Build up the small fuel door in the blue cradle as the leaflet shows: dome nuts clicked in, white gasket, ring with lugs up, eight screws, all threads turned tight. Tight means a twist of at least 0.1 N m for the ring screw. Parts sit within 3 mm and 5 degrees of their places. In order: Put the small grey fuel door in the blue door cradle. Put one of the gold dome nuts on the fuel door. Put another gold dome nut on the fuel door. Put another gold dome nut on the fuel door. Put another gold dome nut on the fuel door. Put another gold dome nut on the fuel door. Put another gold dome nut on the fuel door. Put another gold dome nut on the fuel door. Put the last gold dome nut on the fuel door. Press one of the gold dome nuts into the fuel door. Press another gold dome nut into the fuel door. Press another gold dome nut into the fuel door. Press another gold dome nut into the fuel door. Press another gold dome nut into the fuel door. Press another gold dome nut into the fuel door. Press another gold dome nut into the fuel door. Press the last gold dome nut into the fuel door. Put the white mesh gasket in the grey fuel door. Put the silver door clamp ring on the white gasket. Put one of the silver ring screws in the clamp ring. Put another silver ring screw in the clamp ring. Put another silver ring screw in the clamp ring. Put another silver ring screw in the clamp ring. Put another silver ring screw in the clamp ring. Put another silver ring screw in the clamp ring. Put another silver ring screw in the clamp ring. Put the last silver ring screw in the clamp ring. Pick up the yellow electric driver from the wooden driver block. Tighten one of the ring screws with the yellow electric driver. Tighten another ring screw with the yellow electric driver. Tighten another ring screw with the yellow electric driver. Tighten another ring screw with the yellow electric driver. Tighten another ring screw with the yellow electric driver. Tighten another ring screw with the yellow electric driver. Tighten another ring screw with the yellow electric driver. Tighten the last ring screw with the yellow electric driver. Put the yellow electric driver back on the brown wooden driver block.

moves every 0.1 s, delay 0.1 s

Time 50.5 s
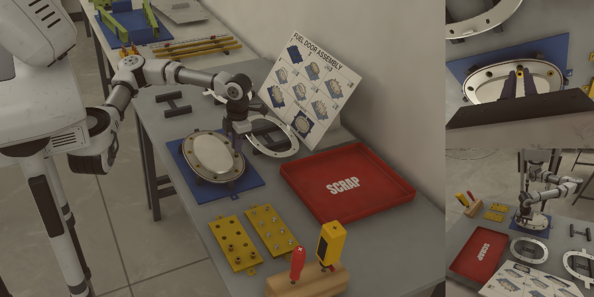C538 R509718525500600500541500409016e426666559

hold
hold
R500502500
R500504500
R500506500
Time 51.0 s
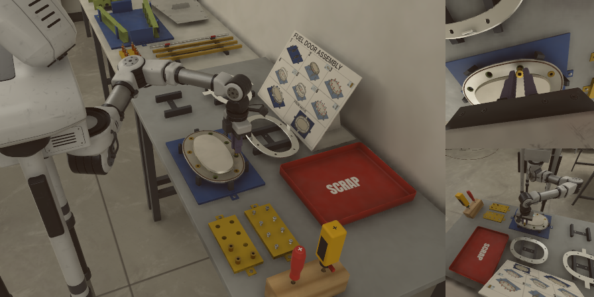C538 R509719525500600500541500409016e426666559

R500506500
R500506500
R500505500
R500505500
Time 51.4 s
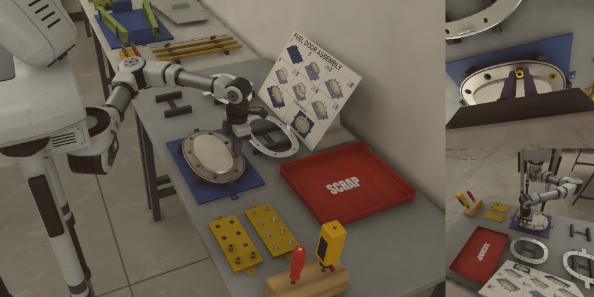C538 R509721525500600500541500409016e426667559

R500506500
R500506500
R500505500500500500510
R500503500
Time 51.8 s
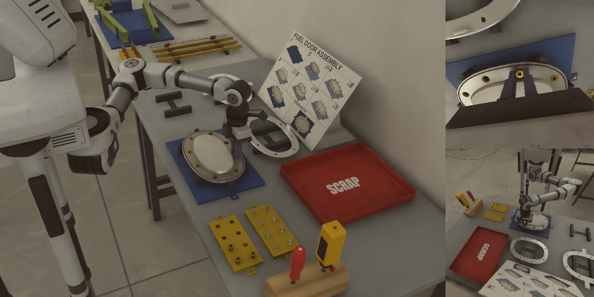C538 R509724525500600500541500409016e426668559

hold
hold
hold
hold
R500491498
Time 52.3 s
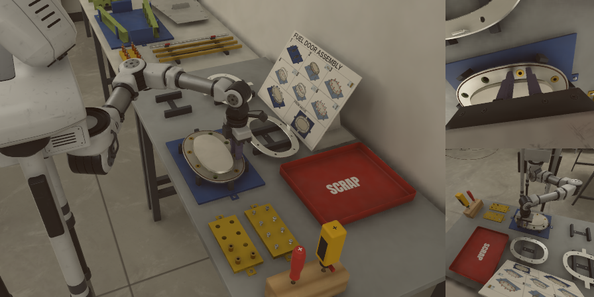C538 R509724525500600500541500409026e426668559

R500483494
R499484478500500500503
R497491461
R497497451e522496494
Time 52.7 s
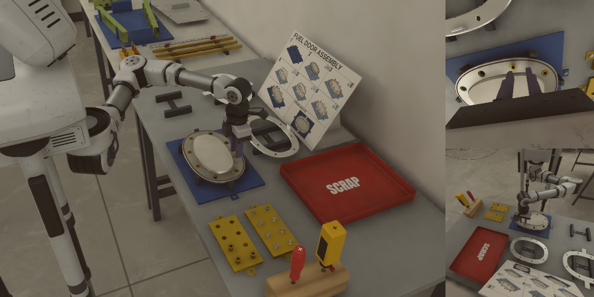C538 R509718516500600500541500409026e430664558

R497499448e526499493
R497500447e528496491
R497500448e530495489
R496500448e532493486
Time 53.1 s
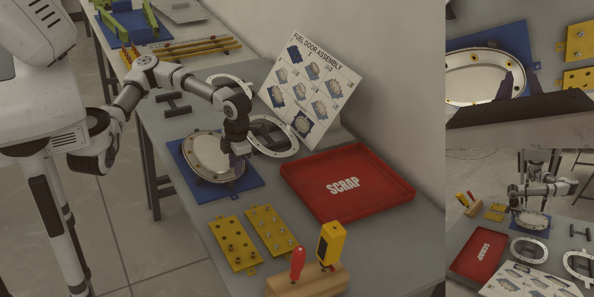C538 R508718494500600500542500409029e442663554

R496500448e533492484
R497500448e536495481
R497500448e537495478
R497500448
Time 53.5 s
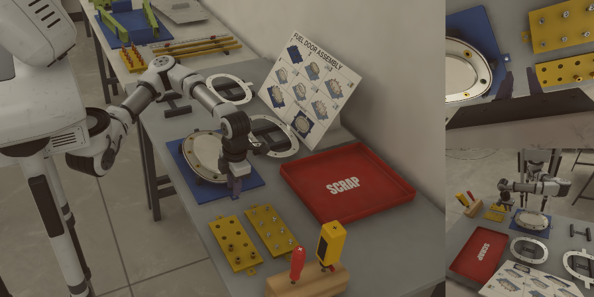C538 R507718471500600500542500409029e457660546

R497500448
R497500448
R497500448
R496501450
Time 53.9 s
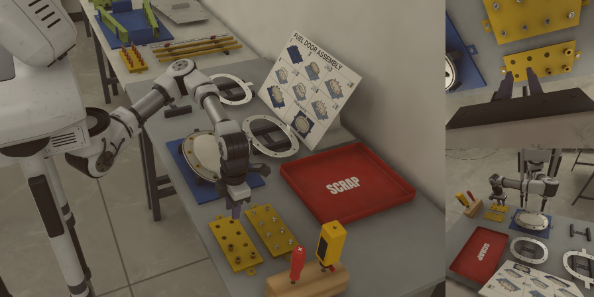C538 R506718449500600501542501409029e473656532

R496503454
R498508468
R499512483
R500509494
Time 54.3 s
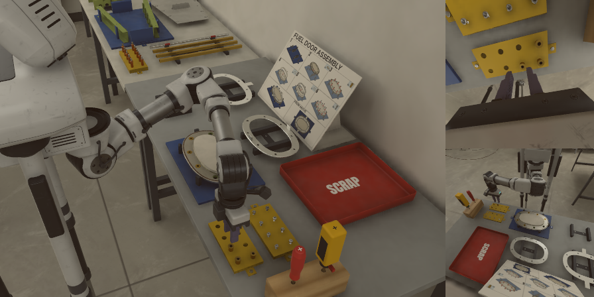C538 R505721435500600501542501409029e482656521

hold
hold
R500500500
R500502500
R500509500e502509501
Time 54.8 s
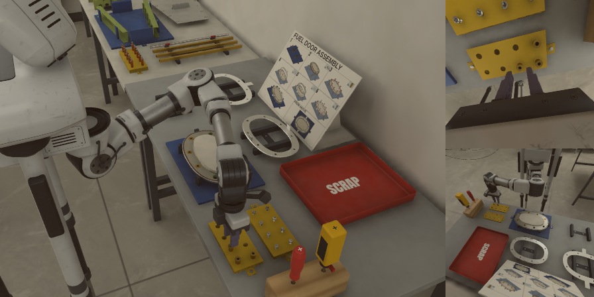C538 R505722434500600500542500409029e482657521

R500516500e503512501
R500517500
R500513500
R500508500
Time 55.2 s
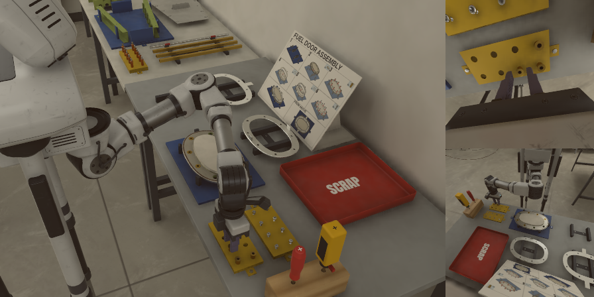C538 R505729434500600500542500409029e484661521

R500503500
hold
R500500500500500500471
hold
hold
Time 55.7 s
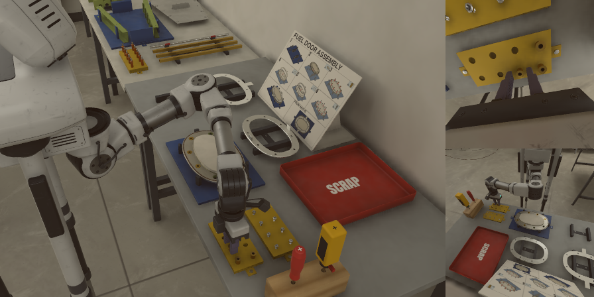C538 R505729434500600500542500409026e484661521

hold
hold
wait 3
R500489500
R500478502
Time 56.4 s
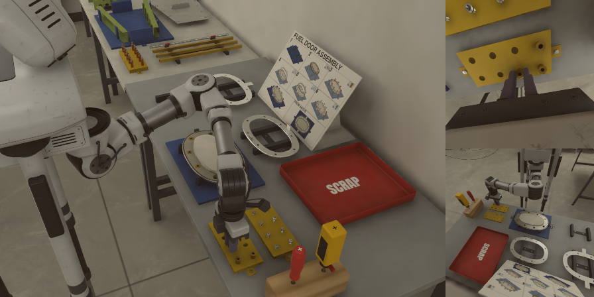C538 R505729434500600500541500409016e483660521

R500466508
R499461516
R499471532
R499488547
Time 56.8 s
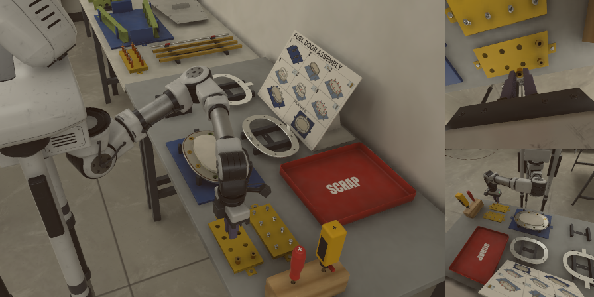C538 R505715439501600500542500409016e477654527

R499498554
R499500555e462511538
R499500555
R499501555
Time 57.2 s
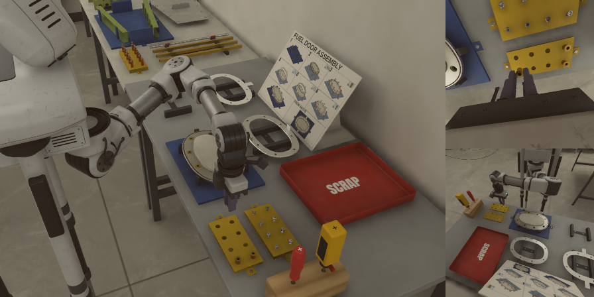C538 R504713462500600500542500409016e460658544

R499500555
R499500554
R499500555
R499500555
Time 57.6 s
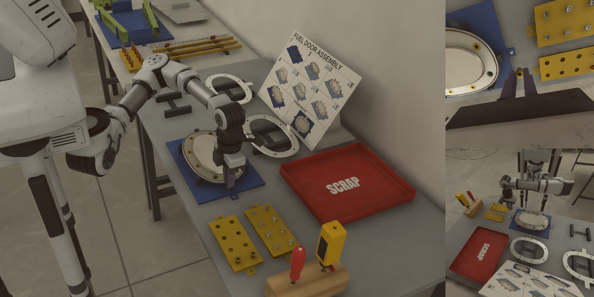C538 R503713485500600500541500409016e442661554

R499500554
R499500554
R499500555e470510508
R499500555
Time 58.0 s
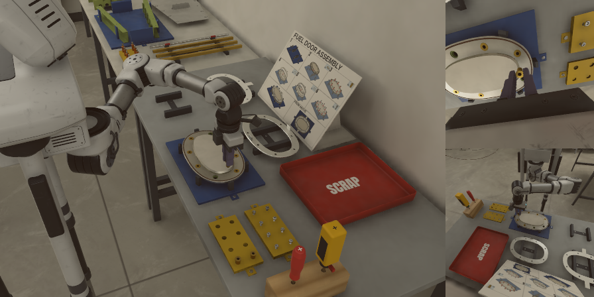C538 R502713509500600500541500409016e426665559

R499500554
R499500554
R499502550
R499505544
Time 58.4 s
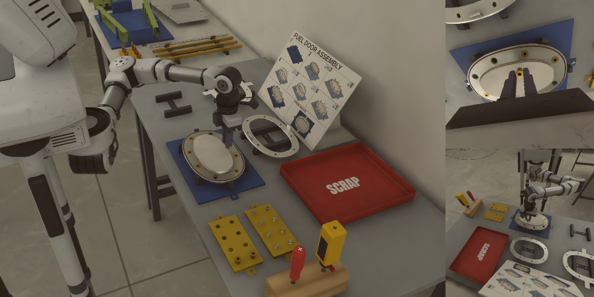C538 R502713532500600500541500409016e416667560

R500510529
R500513514
R500510504
hold
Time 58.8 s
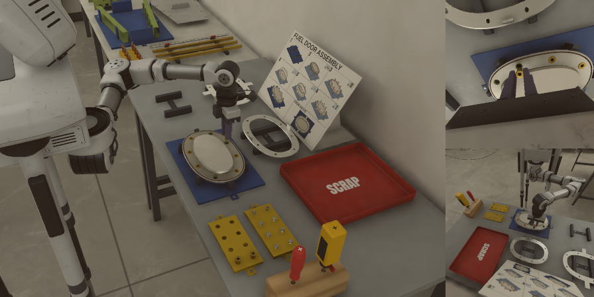C538 R501718543500600500542500409016e414670561

hold
hold
R500501500
R500503500
R501505499
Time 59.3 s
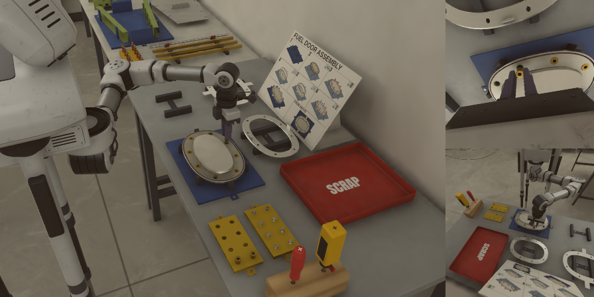C538 R501718543500600500541500409016e414670561

R501506499
R500506500
R500506500
R500506500
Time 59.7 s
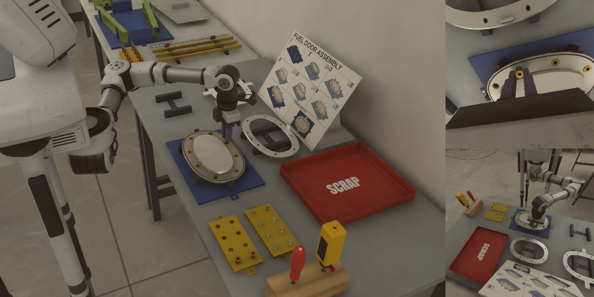C538 R501721543500600500541500409016e414671561

R500506500
R500505500
R500505500
R500504500500500500510
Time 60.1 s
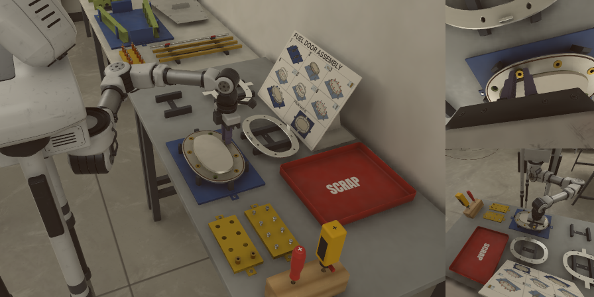C538 R501723543500600500541500409016e414673561

hold
hold
hold
hold
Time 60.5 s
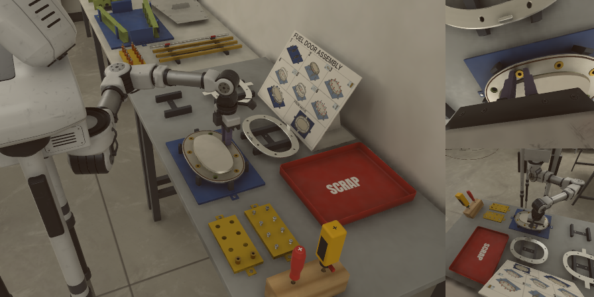C538 R501724543500600500541500409026e414673561

hold
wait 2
R500491499
R501483494500500500503
R503484477500496500500
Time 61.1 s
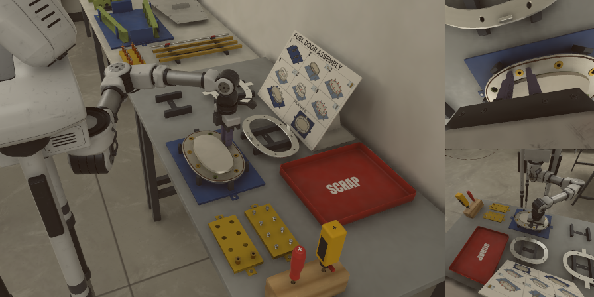C538 R501722542500600500542500409026e414671561

R506491460500493500500e518495498
R507497450500491500500
R508499448500491500500
R508499448500491500500
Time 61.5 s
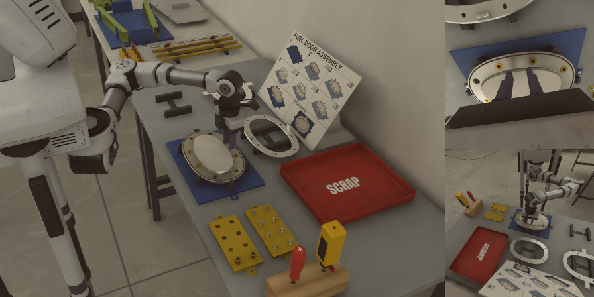C538 R504718525500600500551500414029e423668560

R508500447499491500500
R508501447499490500500
R507500448500490500500e536494489
R507500448500491500500e539495486
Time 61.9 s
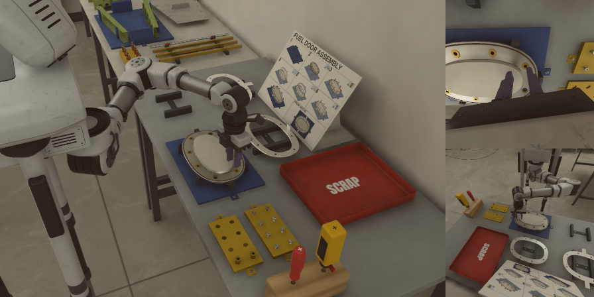C538 R508718503500600500562500422029e438665556

R508500447499491500500
R508500447499491500500
R508500448499491500500
R508500448500491500500
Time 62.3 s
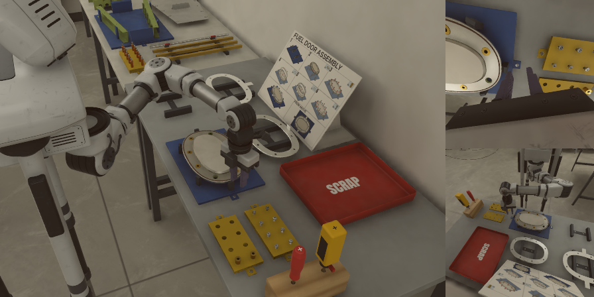C538 R511718480500600500572500431029e456661547

R508500447500491500500
R507500447500491500500e539496468
R507500448499490500500
R507500448499490500500
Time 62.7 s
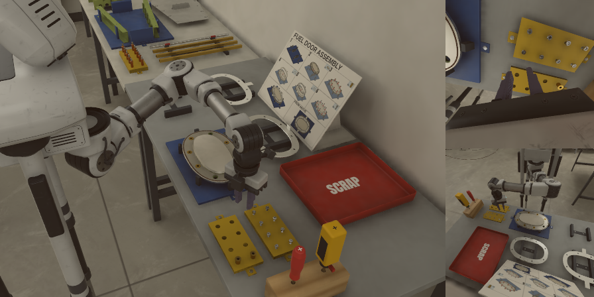C538 R515718458500600501581501441029e473659534

R508500448500491500500
R507501449500491499500
R507503453499491499500
R505508467499494500500
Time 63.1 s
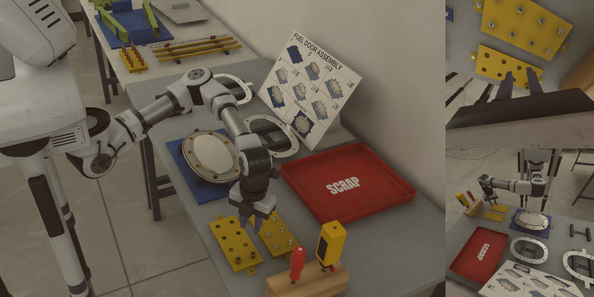C538 R518718436500600501588500453029e485657517

R503512482
R501509493
hold
hold
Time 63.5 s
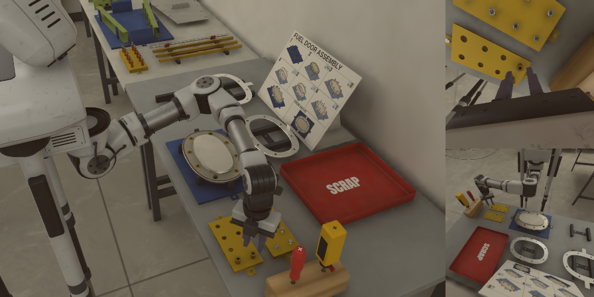C538 R519722429500600500590500457029e488658513

hold
R500508500
R500517500
R500518500
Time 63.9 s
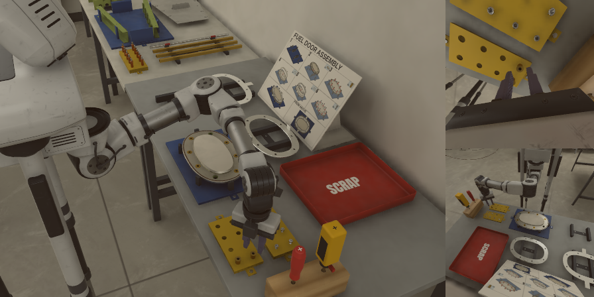C538 R519725429500600500590500457029e488660513

R500514500
R500508500e501506501
Re501505500
hold
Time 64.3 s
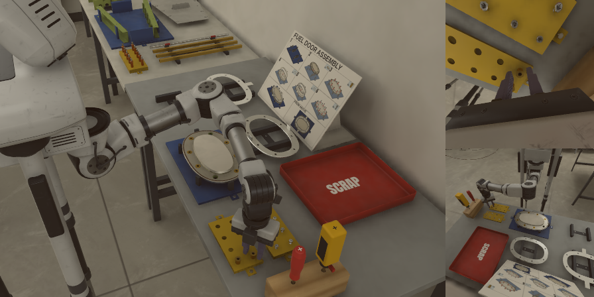C538 R519729429500600500590500456029e489662513

R500499500500500500471
hold
hold
hold
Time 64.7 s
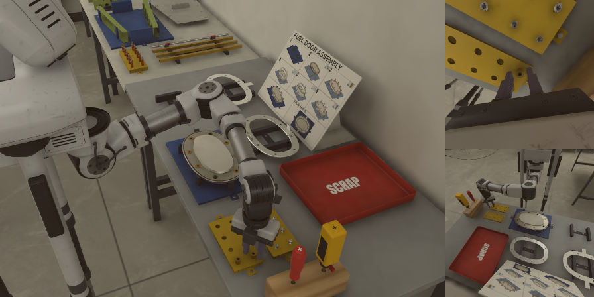C538 R519729429500600500590500456019e489662513

hold
hold
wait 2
R500490500
R499478501
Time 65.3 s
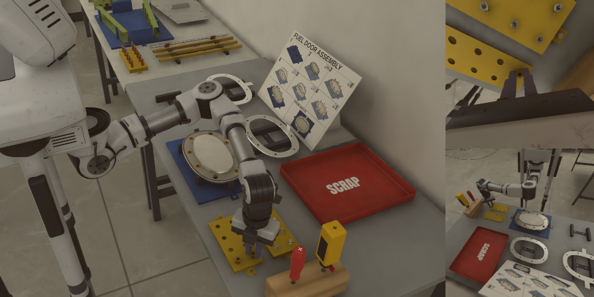C538 R519728429500600500590500456016e489662513

R497465507
R494460516
R489472532
R484489545
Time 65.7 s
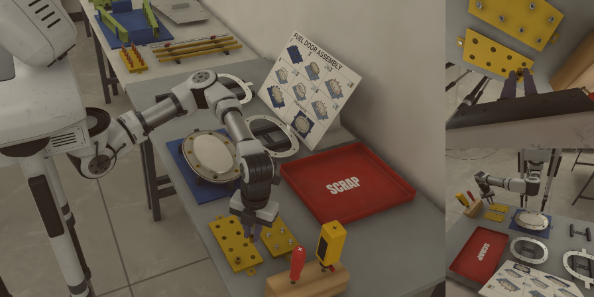C538 R517714436500600500590500456016e483654519

R481498552e467503543
R481500552e463505543
R481501552e460505540
R481500552e456504538
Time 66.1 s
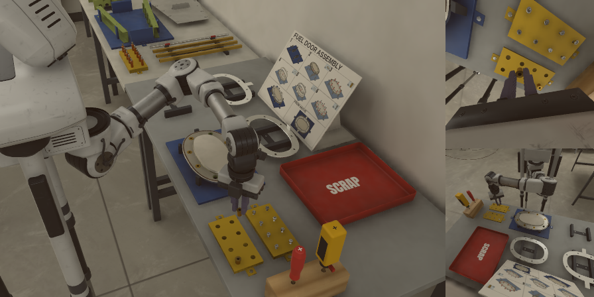C538 R508713458500600499590500457016e467656538

R481500552e454506535
R481500552501500500500e452508532
R481500553e450509528
R481501552
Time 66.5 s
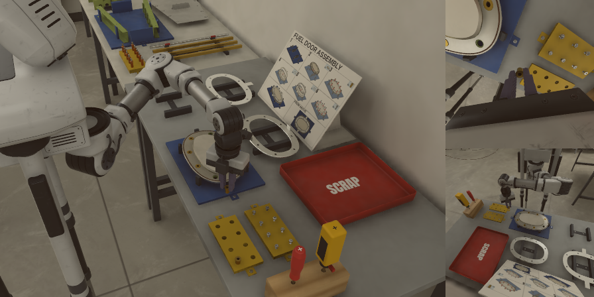C538 R500713480500600500590500456016e446659552

R483502548
R485504542
R490510528
R495514514
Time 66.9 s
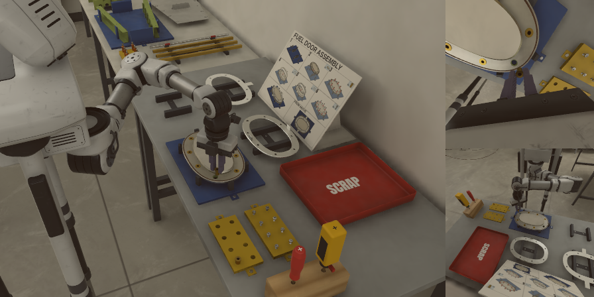C538 R493715497500600500590500457016e427663558

R499510504
R500504501
hold
hold
hold
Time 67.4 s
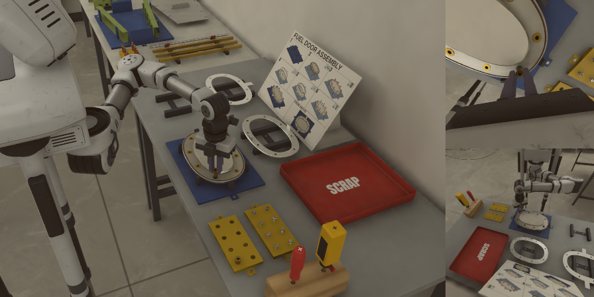C538 R493718498500600500590500456016e426664559

R500502500
R499504500
R499506499
R500506500
R500506500
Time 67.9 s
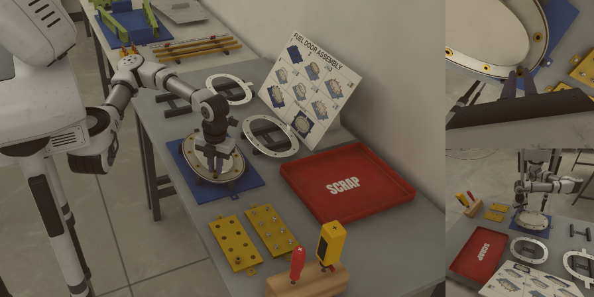C538 R493720498500600500590500456016e426665559

R500505500
R500505500
R500505500
R500506500
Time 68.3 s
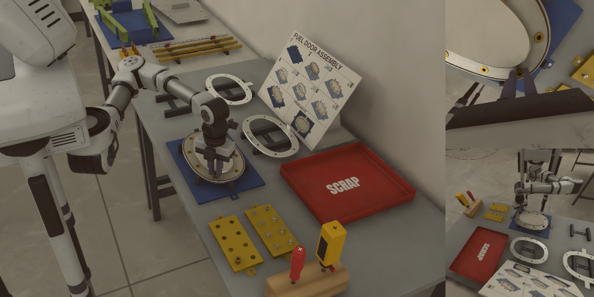C538 R493722498500600500590500456016e426666559

R500505500500500500510
R500503500
hold
hold
